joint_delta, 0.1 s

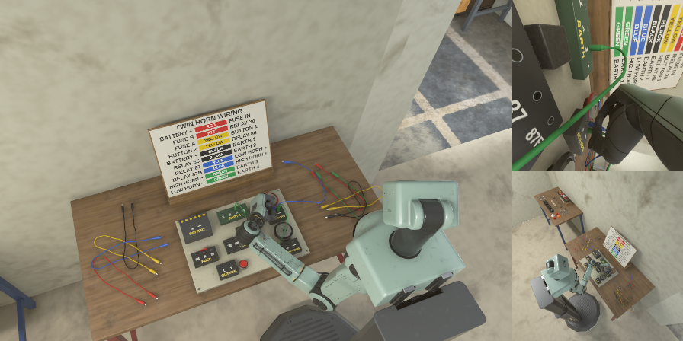R joints -35 2 102 -60 -87 9, 538 58 63, 5 -79 -61, 100 3 5, 0, tips 23 43 130, 25 65 132, 8 54 76, -14 52 67. Torso joints 676. Base. Camera -203 447 1574, 52 -21 -83, -33 -94 3

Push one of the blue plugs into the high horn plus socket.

R486509475475492503500t502512494i502490494m500500500r500500500 B500500500
